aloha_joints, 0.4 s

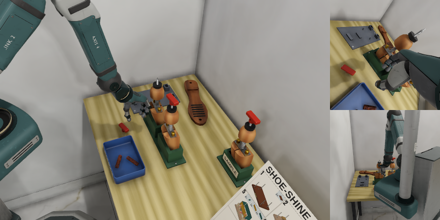R joints 29 38 129 -19 -4, 455 -207 914, -10 1 -99, 89 -44 -10, 42, tips 15 18 124, 21 76 125, 4 76 125. Torso joints 743. Base. Camera -188 -633 1687, 65 31 -69, 46 -89 4
[0.511, 0.666, 2.255, -0.331, -0.067, 0.44, 0.015, 0.018, 0.124, 0.021, 0.076, 0.125, 0.004, 0.076, 0.125, 0.743, 0.000, 0.000, 0.000]

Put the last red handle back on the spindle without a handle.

[0.366, 0.923, 2.222, -0.632, -0.012, 0.44, 0.014, 0.018, 0.125, 0.021, 0.076, 0.125, 0.004, 0.076, 0.125, 0.743, 0.000, 0.000, 0.000]
